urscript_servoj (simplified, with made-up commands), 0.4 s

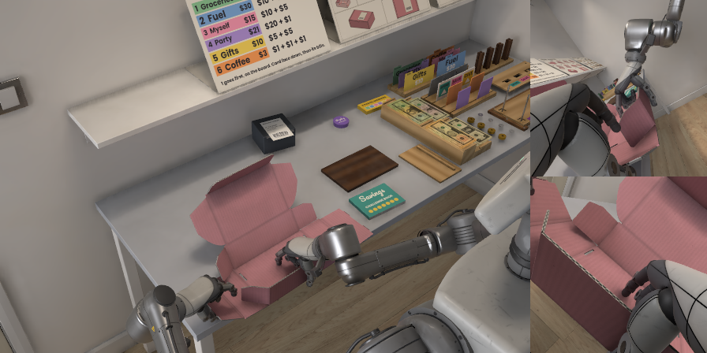R joints 39 24 -66 103 6 -76 69, 603 8 9, 9 3 -100, 98 20 9, 56, tips 11 5 134, 16 108 133, 7 47 80, -11 44 71. L joints 22 39 -10 89 106 -75 -66, 600 232 58, 6 -53 -84, -16 83 -53, 32, tips 13 -17 134, 16 -84 136, 7 -47 80, -11 -44 71. Torso joints 703. Base. Camera -199 664 1198, 63 -45 -63, -60 -80 -3
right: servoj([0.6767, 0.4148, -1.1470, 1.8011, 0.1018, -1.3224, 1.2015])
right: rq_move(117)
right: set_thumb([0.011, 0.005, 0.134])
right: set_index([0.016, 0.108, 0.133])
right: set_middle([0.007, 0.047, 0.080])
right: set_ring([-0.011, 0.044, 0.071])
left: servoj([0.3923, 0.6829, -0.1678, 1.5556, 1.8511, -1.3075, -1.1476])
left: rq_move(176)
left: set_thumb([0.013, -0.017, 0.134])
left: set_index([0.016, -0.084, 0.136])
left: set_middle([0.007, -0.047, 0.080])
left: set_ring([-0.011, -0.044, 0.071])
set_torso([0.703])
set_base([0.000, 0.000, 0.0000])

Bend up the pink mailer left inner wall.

right: servoj([0.6873, 0.4012, -1.1531, 1.7664, 0.1851, -1.3445, 1.1754])
right: rq_move(154)
right: set_thumb([0.011, 0.006, 0.134])
right: set_index([0.020, 0.065, 0.132])
left: servoj([0.4119, 0.6787, -0.1664, 1.5065, 1.8347, -1.2171, -0.8901])
left: rq_move(178)
left: set_thumb([0.013, -0.018, 0.134])
set_torso([0.702])
set_base([0.000, 0.000, -0.0002])
